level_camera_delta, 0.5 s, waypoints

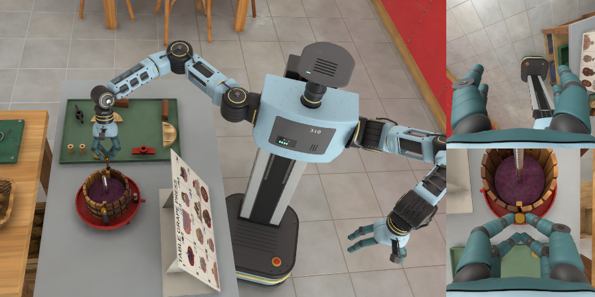R -274 1281 915, 3 91 -42, -100 0 -8, 12, tips 19 -15 130, 19 13 130, -19 5 130, -19 -6 130. L 534 1040 489, 0 100 0, -98 0 20, 112, tips 19 66 131, 19 -66 131, -19 -66 131, -19 66 131. Base. Camera 1453, 9 79 60, 99 -11 0

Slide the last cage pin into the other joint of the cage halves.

R500542500500500500488t500511496i500482491m500483490r500517491 L500500500500500500500 B500500500
